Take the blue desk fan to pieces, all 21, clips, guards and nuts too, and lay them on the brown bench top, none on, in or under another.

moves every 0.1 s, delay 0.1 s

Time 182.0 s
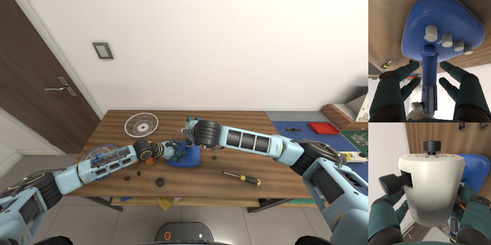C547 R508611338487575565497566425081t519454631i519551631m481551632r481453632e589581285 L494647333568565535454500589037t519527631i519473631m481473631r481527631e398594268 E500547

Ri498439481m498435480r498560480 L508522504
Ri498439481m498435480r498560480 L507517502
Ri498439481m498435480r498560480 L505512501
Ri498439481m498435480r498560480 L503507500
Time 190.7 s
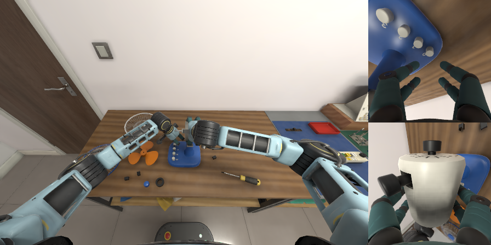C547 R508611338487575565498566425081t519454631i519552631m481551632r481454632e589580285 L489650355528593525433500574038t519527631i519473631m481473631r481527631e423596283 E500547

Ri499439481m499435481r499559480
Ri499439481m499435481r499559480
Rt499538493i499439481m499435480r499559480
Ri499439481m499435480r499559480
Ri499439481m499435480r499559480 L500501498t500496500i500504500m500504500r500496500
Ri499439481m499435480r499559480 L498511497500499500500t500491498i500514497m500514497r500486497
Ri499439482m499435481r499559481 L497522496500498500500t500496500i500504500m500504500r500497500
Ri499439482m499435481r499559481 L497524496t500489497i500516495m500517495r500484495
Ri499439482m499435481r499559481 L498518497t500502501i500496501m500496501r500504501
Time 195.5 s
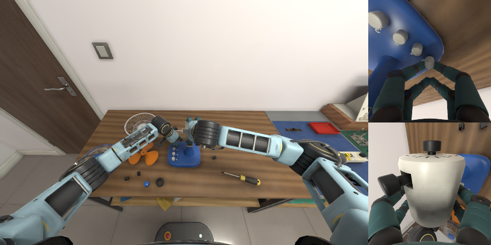C547 R508611338487575565498566424081t519454631i519552631m481551632r481454632e589581285 L488655354527593525432500573009t518512630i519487630m481496630r481506630e423598281 E500547

Ri498439482m498435481r498559481 L480466465500504500500t500494498i500511495m500511494r500489494
Ri498439481m498435480r498559480 L475467452500506501500i500512495m500512494r500488494
Ri498438481m498435480r498559480 L480479442500508501500e459502471
Ri498438481m498435480r498559480 L490495436499509500500t500493498i500513495
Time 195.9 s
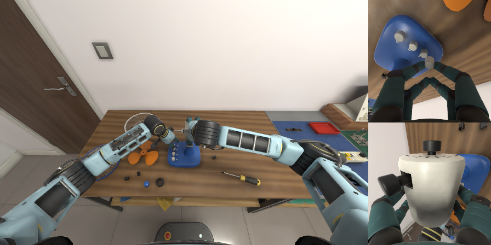C547 R508611338487575565498565424081t519454631i519552631m481551632r481454632e589581285 L482645345528593525434499575011t518513630i519486630m481495630r481506630e412597277 E500547

Ri498438481m498435480r498559480 L503512432499511500500t500492497m500513493r500487493
Ri498438481m498435480r498559480 L513524430499511500500i499514494m500514493r500486493
Ri498439481m498435480r498559480 L518531432499511500500
Ri498439481m498435480r498559480 L518534438499510500500i499513495r500487494
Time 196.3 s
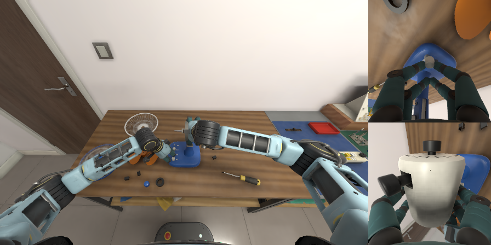C547 R508611338487575565498566424081t519454631i519552631m481551632r481454632e589581285 L480645327530593523441499581011t518513630i519486630m481495630r481506630e403599267 E500547

Ri498439481m498435480r498559480 L513537455499508500500t500495499i499508497m500509496r500492496
Ri498439481m498435480r498559480 L508538474t500498500i499505499m500505498r500495498
Ri498439481m498435480r498559480 L503532489i499505499
Ri498439481m498435480r498559480 L501521495500501499500t501496498i499506498m500507497r500494497
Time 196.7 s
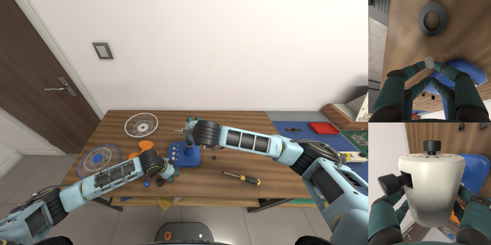C547 R508611338487575565498566425081t519454631i519552631m481551632r481454632e589581285 L485659308532593519451499587012t518514631i519486631m481495631r481507631e402603260 E500547

Ri498439481m498435480r498559480 L500510498t501495498i499508497m500508496r500492496
Ri498439481m498435480r498559480 Lt500497499i499505498m500505498r500495498
Ri498439481m498435480r498559480 Li499505498
Ri498439481m498435480r498559480 Li499505498
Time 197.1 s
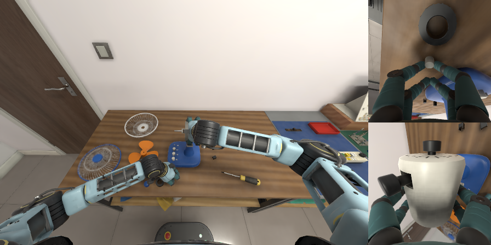C547 R508611338487575565498566424081t519454631i519552631m481551632r481454632e589581285 L486665307533593518451500587012t519514631i519486631m481495631r481507630e402604259 E500547

Ri498439481m498435480r498559480 Li499505498
Ri498439481m498435480r498559480
Ri498439481m498435480r498559480 Lt500498500i500502499m500503499r500497499
Ri498439481m498435480r498559480 Lt501500500i500500501m500501500r500499500
Ri498439481m498435480r498559480 L500498498t500502500i500498500m500498500r500502500
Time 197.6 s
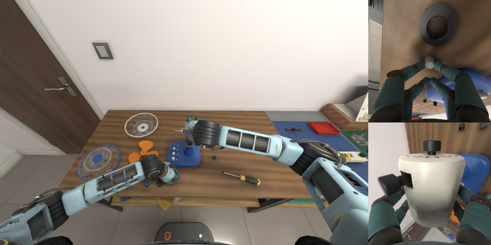C547 R508611338487575565498566424081t519454631i519552631m481551632r481454632e589581285 L486665307533593518451500587012t518514631i519485631m481495631r481507631e402604259 E500547

Ri498439481m498435480r498559480 Lt500504500i500496500m500496500r500504500
Ri498439481m498435480r498559480 L500491498t500510500i500490500m500485500r500514500
Ri498439481m498435480r498559480 L500479499t500508500i500492500m500485500
Ri498439482m498435481r498559481 L497471508500498501500t500504500i500497500
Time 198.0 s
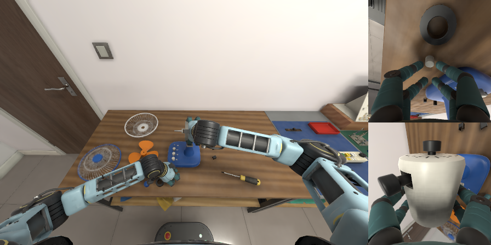C547 R508611338487575565498566424081t519454631i519552631m481551632r481454632e589581285 L486663307533593518451500587026t519521631i519479631m481486631r481515631e402604259 E500547

Ri498439482m498435481r498559481 L492471524500494501500
Ri498439481m498435480r498559480 L487477541500491500500t500499500i500501500
Ri498438481m498435480r498559480 L483482553500488500500r500501500
Ri498438481m498435480r498559480 L487486559500487500500
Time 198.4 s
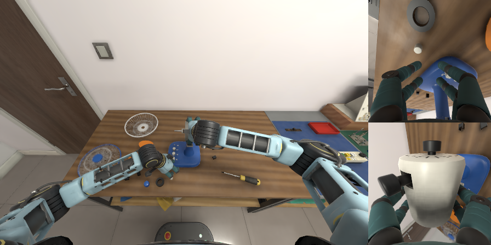C547 R508611338487575565498566425081t519454631i519552631m481551632r481454632e589581285 L483655316531593520446500584029t519523631i519477631m481478631r481522631e401602262 E500547

Ri498438481m498435480r498559480 L495487561501488500500
Ri498438481m498435480r498559480 L509489560501490500500
Ri498438481m498435480r498559480 L522491559501491500500
Ri498438481m498435480r498559480 L525494547501493500500
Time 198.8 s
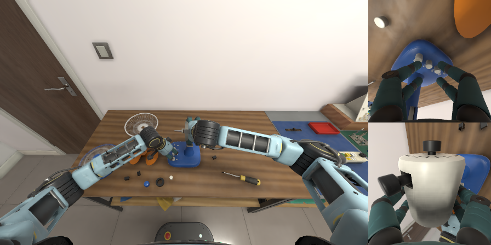C547 R508611338487575565498566424081t519454631i519552631m481551632r481454632e589581285 L482651336528593524435500576029t519523631i519477631m481478631r481522631e408600271 E500547

Ri498438481m498435480r498559480 L518496529
Ri498438481m498435480r498559480
Ri498438481m498435480r498559480 L502498502
Ri498438481m498435480r498559480
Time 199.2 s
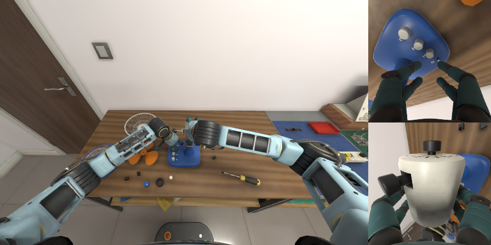C547 R508611338487575565498565424081t519454631i519552631m481551632r481454632e589580285 L487650346527593525432500573029t519522631i519477631m481478631r481522631e418599278 E500547

Ri498438481m498435480r498559480
Ri498438481m498435480r498559480
Ri498438481m498435480r498559480
Ri498438481m498435480r498559480
Ri498438481m498435480r498559480
Ri498438481m498435480r498559480
Ri498438481m498435480r498559480
Ri498438481m498435480r498559480
Ri498438481m498435480r498559480
Ri498438481m498435480r498559480 L500501498
Ri498438481m498435480r498559480 L499511498
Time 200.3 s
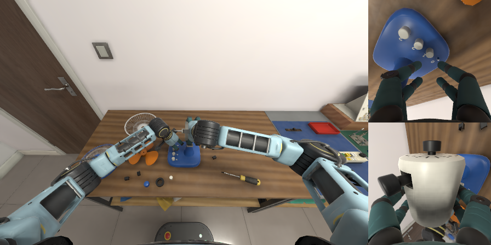C547 R508611338487575565498566424081t519454631i519552631m481551632r481454632e589581285 L488650346527593526431500573029t519522631i519477631m481478631r481522631e418599278 E500547

Ri498438481m498435480r498559480 L499521498
Ri498438481m498435480r498559480 L499523498
Ri498438481m498435480r498559480 L499517498
Ri498438481m498435480r498559480 L500509498
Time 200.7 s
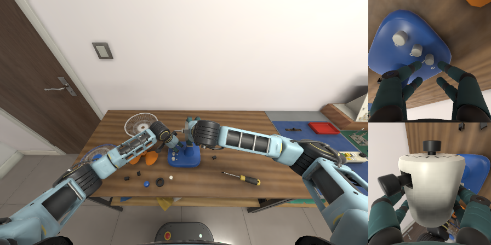C547 R508611338487575565498566424081t519454631i519552631m481551632r481454632e589581285 L487655346527593526431500573029t519522631i519477631m481478631r481522631e419600277 E500547

Ri498438481m498435480r498559480
Ri498438481m498435480r498559480
Ri498438481m498435480r498559480
Ri498438481m498435480r498559480
Ri498438481m498435480r498559480
Ri498438481m498435480r498559480 Lt500495500i500505500m500505500r500495500
Ri498438481m498435480r498559480
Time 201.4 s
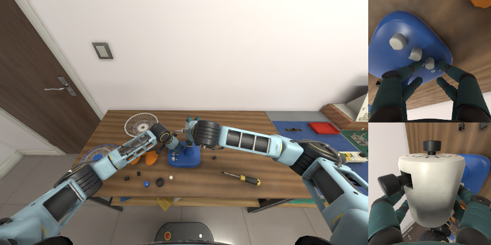C547 R508611338487575565498566424081t519454631i519552631m481551632r481454632e589581285 L487658346527593526431500573029t519522631i519477631m481478631r481522631e419601277 E500547

Ri498438481m498435480r498559480 Lt500495500i500505500m500505500r500495500
Ri498438481m498435480r498559480 Lt500495500i500505500m500505500r500495500
Ri498438481m498435480r498559480 Lt500495500i500505500m500505500r500495500
Ri498438481m498435480r498559480 Lt500495500i500505500m500505500r500495500
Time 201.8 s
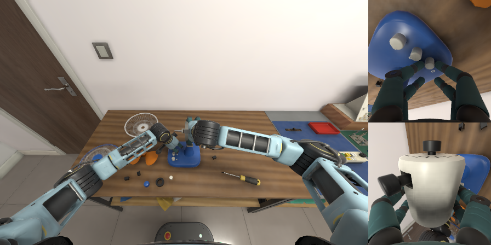C547 R508611338487575565498566424081t519454631i519552631m481551632r481454632e589581285 L487658346527593526431500573017t519516631i519483631m481483631r481517631e419601277 E500547

Ri498438481m498435480r498559480 Lt500501500i500501500m500505500r500495500
Ri498438481m498435480r498559480 Lt500501500m500505500r500495500
Ri498438481m498435480r498559480 Lm500505500r500495500
Ri498438481m498435480r498559480 Lm500505500r500495500
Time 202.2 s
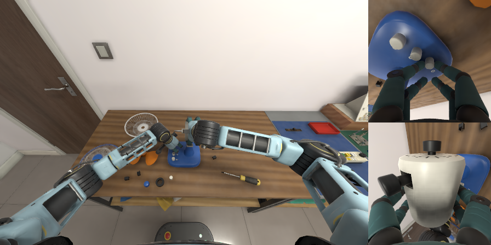C547 R508611338487575565498566424081t519454631i519552631m481551632r481454632e589581285 L487658346527593526431500573015t519516631i519484632m481489631r481511631e419601277 E500547

Ri498438481m498435480r498559480 Lm500505500r500495500
Ri498438481m498435480r498559480 Lt500486494i500521491m500519490r500481490
Ri498438481m498435480r498559480 Lt500476488i500534480m500531478r500469478
Ri498438481m498435480r498559480 Lt500481491i500528485m500525483r500475483
Ri498438481m498435480r498559480 Li500529484
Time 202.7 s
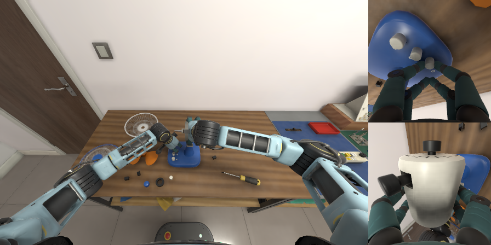C547 R508611338487575565498565424081t519454631i519552631m481551632r481454632e589581285 L487658346527593526431500573010t519513630i519486631m481495630r481505630e419601277 E500547

Ri498438481m498435480r498559480 L499497498t500481492m500526483r500475483
Ri498438481m498435480r498559480 L499496498t500481491i500531483m500527482r500473482
Ri498438481m498435480r498559480 L499495498t500480490i500532481m500528481r500473481
Ri498438481m498435480r498559480 L499493498t500476487i500536476m500532475r500468475
Ri498438481m498435480r498559480 L500491499t500473484i500540471m500536470r500464470
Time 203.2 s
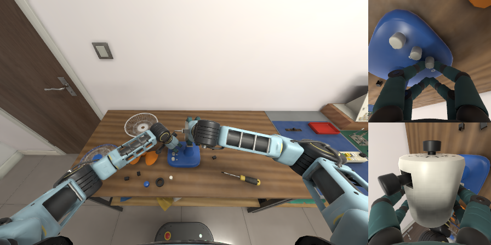C547 R508611338487575565498565424081t519454631i519552631m481551632r481454632e589580285 L487657346527593526431500573010t519513630i519487631m481495630r481505630e419601277 E500547

Ri498438481m498435480r498559480 L500492499r500465471
Ri498438481m498435480r498559480 Lt500479489i500533479m500529479r500471479
Ri498438481m498435480r498559480 Lt500483493i500528484m500524484r500476484
Ri498438481m498435480r498559480
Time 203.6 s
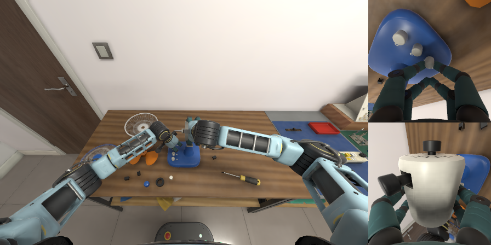C547 R508611338487575565498566424081t519454631i519552631m481551632r481454632e589581285 L487655346527593526431500573009t519512630i519487631m481495630r481505630e419600277 E500547

Ri498438481m498435480r498559480
Ri498438481m498435480r498559480 L500499498
Ri498438481m498435480r498559480 L500497497500501500500t500484493i500525487m500522487r500478487
Ri498438481m498435480r498559480 L501489490499508502500t500488495i500520490m500517490r500483490
Ri498438481m498435480r498559480 L501481481499519503500t500490497i500517493m500513493r500487493
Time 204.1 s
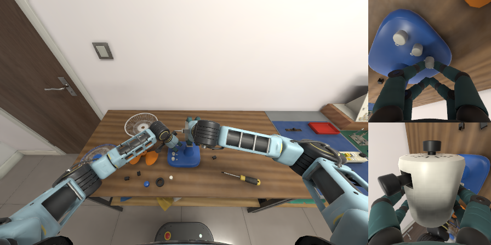C547 R508611338487575565498565424081t519454631i519552631m481551632r481454632e589581285 L487655346527593526431500573010t519513630i519487631m481495630r481505630e418600277 E500547

Ri498438481m498435480r498559480 L502477465498535505500t500492497i500514494m500511494r500489494
Ri498438481m498435480r498559480 L503477451497550505500
Ri498438481m498435480r498559480 L504479441497560504500i500515494m500512494r500488494
Ri498438481m498435480r498559480 L504481438497563501500
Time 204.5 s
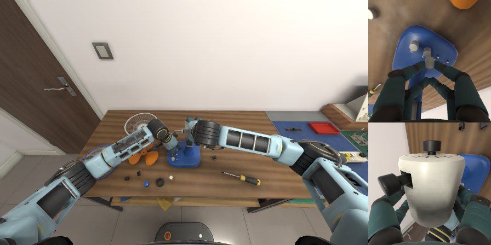C547 R508611338487575565498565424081t519454631i519552631m481551632r481454632e589581285 L488649339529594518451498587011t519514631i519486631m481495630r481506630e414597278 E500547

Ri498438481m498435480r498559480 L504488437497558498500t500490496i500516493m500513493
Ri498438481m498435480r498559480 L505497437497550496500r500487493
Ri498438481m498435480r498559480 L505510436498539496500
Ri498438481m498435480r498559480 L505521437499528496500
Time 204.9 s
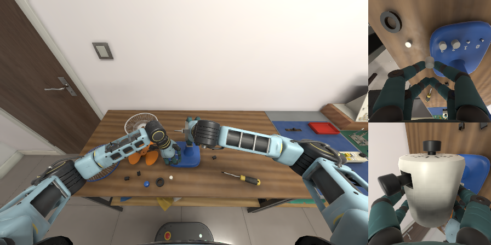C547 R508611338487575565498565424081t519454631i519552631m481551632r481454632e589581285 L489644316532594492523500597011t519514631i519486631m481495630r481506630e409595277 E500547

Ri498438481m498435480r498559480 L504531440499519497500t500491497i500515494m500512494r500488494
Ri498438481m498435480r498559480 L504536448499512497500
Ri498438481m498435480r498559480 L502538464499507499500t500492497i500513495m500510495r500490495
Ri498438481m498435480r498559480 L501537480499504499500t500495498i500509496m500506497r500494497
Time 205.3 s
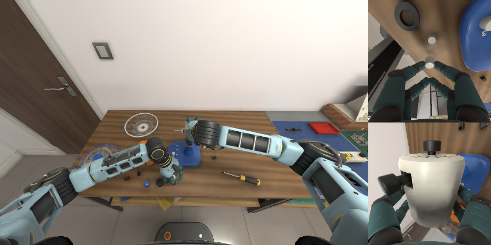C547 R508611338487575565498566424081t519454631i519552631m481551632r481454632e589581285 L490653297532593483549500587011t519514631i519486631m481495630r481506630e405598271 E500547

Ri498438481m498435480r498559480 L501530492t500496499i500508497m500505498r500495498
Ri498438481m498435480r498559480 L500520497t500495498i500509496m500506497r500494497
Ri498438481m498435480r498559480 L500510498t500494498i500511496m500508497r500492497
Ri498438481m498435480r498559480 Lt500495498i500508497m500506497r500494497
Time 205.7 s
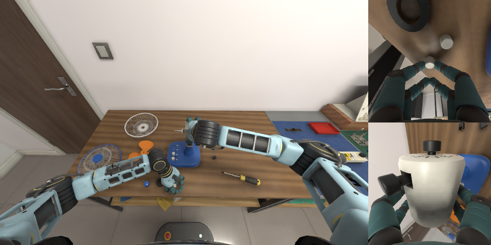C547 R508611338487575565498565424081t519454631i519552631m481551632r481454632e589581285 L491664292532593481552500586012t519514631i519486631m481494630r481506630e406601268 E500547

Ri498438481m498435480r498559480
Ri498438481m498435480r498559480 Lt500496499i500507498m500504498r500496498
Ri498438481m498435480r498559480
Ri498438481m498435480r498559480
Ri498438481m498435480r498559480 Lt500498499i500504499m500502499r500498499
Ri498438481m498435480r498559480 Lt500500499i500501500m500501500r500499500
Ri498438481m498435480r498559480 L500499499t500502500i500498500m500498500r500502500
Ri498438481m498435480r498559480 L500498499t500504500i500496500m500496500r500504500
Ri498438481m498435480r498559480 L500490500t500510500i500490499m500486500r500514500
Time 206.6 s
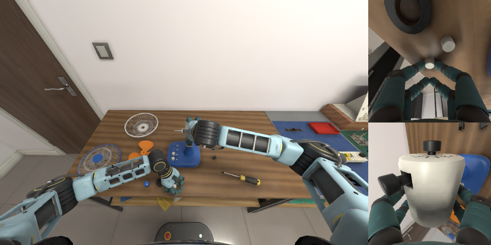C547 R508611338487575565498566424081t519454631i519552631m481551632r481454632e589581285 L490665292532593481552500586014t519515631i519485632m481493631r481507631e406601268 E500547

Ri498438481m498435480r498559480 L500477500500498501500t500508500i500492499m500486500e497498502
Ri498438481m498435480r498559480 L497469510501487502500t500503500i500496499r500511500
Ri498438481m498435480r498559480 L491471528501468505500i500499500
Ri498438481m498435480r498559480 L485478545501449506500
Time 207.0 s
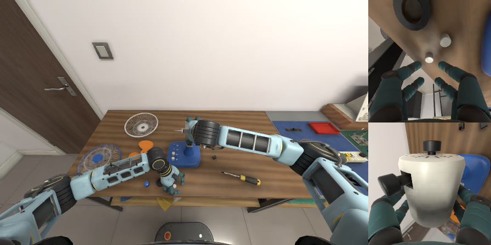C547 R508611338487575565498565424081t519454631i519552631m481551632r481454632e589580285 L490659293532593482548500588031t519524631i519477631m481480631r481520631e405600268 E500547

Ri498438481m498435480r498559480 L481484557502437505500
Ri498438481m498435480r498559480 L483487562502435502500
Ri498438481m498435480r498559480 L490489566503440499500
Ri498438481m498435480r498559480 L499490569503447496500
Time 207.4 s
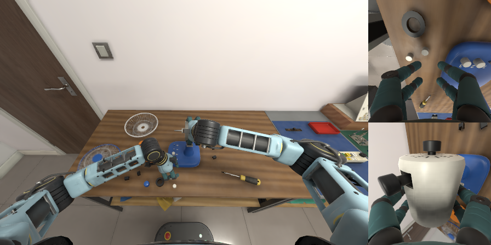C547 R508611338487575565498565424081t519454631i519552631m481551632r481454632e589580285 L485652310531595504487500599029t519523631i519477631m481478631r481522631e403599268 E500547

Ri498438481m498435480r498559480 L509492572503455495500
Ri498438481m498435480r498559480 L512494561503466495500
Ri498438481m498435480r498559480 L509496538503480497500
Ri498438481m498435480r498559480
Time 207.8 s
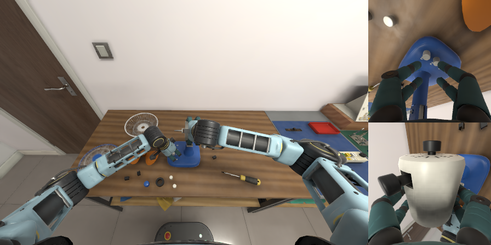C547 R508611338487575565498566424081t519454631i519552631m481551632r481454632e589580285 L486650334528593522437501578029t519523631i519477631m481478631r481522631e412601273 E500547

Ri498438481m498435480r498559480 L502499503
Ri498438481m498435480r498559480
Ri498438481m498435480r498559480
Ri498438481m498435480r498559480
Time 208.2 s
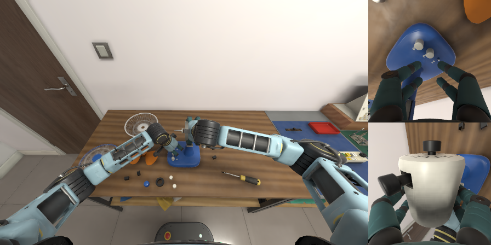C547 R508611338487575565498566424081t519454631i519552631m481551632r481454632e589580285 L487649338527593526431500573029t519523631i519477631m481478631r481522631e414601274 E500547

Ri498438481m498435480r498559480 L500499499
Ri498438481m498435480r498559480
Ri498438481m498435480r498559480
Ri498438481m498435480r498559480
Ri498438481m498435480r498559480
Ri498438481m498435480r498559480 L500501498
Ri498438481m498435480r498559480 L500511498
Ri498438481m498435480r498559480 L499522498
Ri498438481m498435480r498559480 L499523499
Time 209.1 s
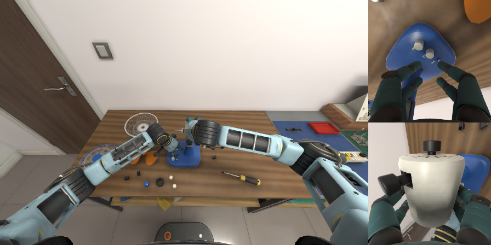C547 R508611338487575565498566424081t519454631i519552631m481551632r481454632e589580285 L487650338527593526431500573029t519523631i519477631m481478631r481522631e414602274 E500547

Ri498438481m498435480r498559480 L499518499
Ri498438481m498435480r498559480 L500509499500500500500
Ri498438481m498435480r498559480
Ri498438481m498435480r498559480
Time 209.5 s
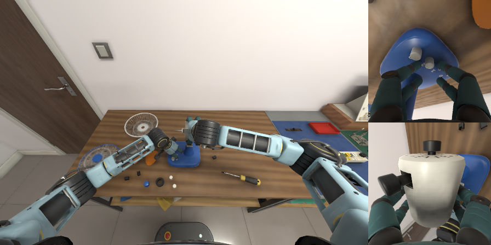C547 R508611338487575565498565424081t519454631i519552631m481551632r481454632e589580285 L487657338527593526431500573029t519523631i519477631m481478631r481522631e415603272 E500547

Ri498438481m498435480r498559480
Ri498438481m498435480r498559480
Ri498438481m498435480r498559480
Ri498438481m498435480r498559480 Lt500495500i500505500m500504500r500496500
Ri498438481m498435480r498559480
Ri498438481m498435480r498559480 Lt500495500i500505500m500504500r500496500
Ri498438481m498435480r498559480 Lt500495500i500505500m500504500r500496500
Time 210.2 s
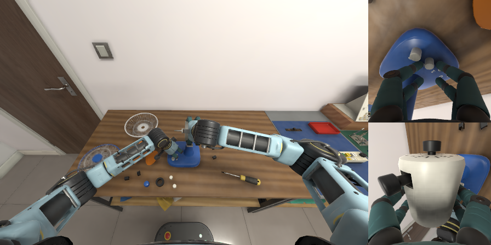C547 R508611338487575565498565424081t519454631i519552631m481551632r481454632e589580285 L487657338527593526431500573022t519519631i519481631m481481631r481519631e415603272 E500547

Ri498438481m498435480r498559480 Lt500495500i500505500m500504500r500496500
Ri498438481m498435480r498559480 Lt500495500i500505500m500504500r500496500
Ri498438481m498435480r498559480 Lt500495500i500499500m500504500r500496500
Ri498438481m498435480r498559480 Lt500499500i500499500m500504501r500496501
Ri498438481m498435480r498559480 Lm500504500r500496500
